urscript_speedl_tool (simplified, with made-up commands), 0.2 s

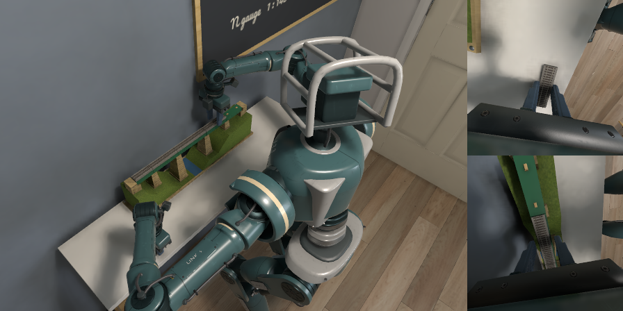R -40 863 939, 0 100 0, 74 0 -67, 37. L -210 1020 495, 0 100 0, 78 0 -62, 23. Base. Camera 1034, 3 75 66, 100 -3 0

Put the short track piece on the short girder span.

right: speedl(in_tool([0.115, 0.053, -0.081, 0.00, 0.00, 0.00]), a=5)
right: rq_move(77)
left: speedl(in_tool([0.000, 0.000, 0.000, 0.00, 0.00, 0.00]), a=5)
left: rq_move(255)
set_base([0.000, 0.000, 0.00])
